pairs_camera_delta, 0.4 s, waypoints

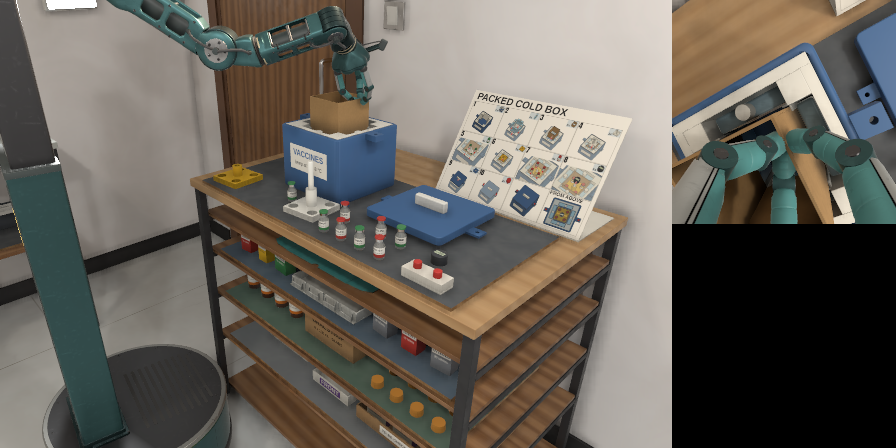R 64 -331 1404, 25 74 63, -24 67 -70, 0, tips 0 -5 152, 9 5 152, -6 3 151. Base. Camera 1438, 0 -90 -44

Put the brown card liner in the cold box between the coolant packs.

position x=+0 y=+61 z=+30 rotation rx=+0.0 ry=+0.1 rz=-0.1 grip=+45 thumb thumb_x=+0 thumb_y=+32 thumb_z=-25 index index_x=-37 index_y=-22 index_z=-37 middle middle_x=+35 middle_y=-20 middle_z=-36 | base forward=+0 left=+0 turn_left=+0.0
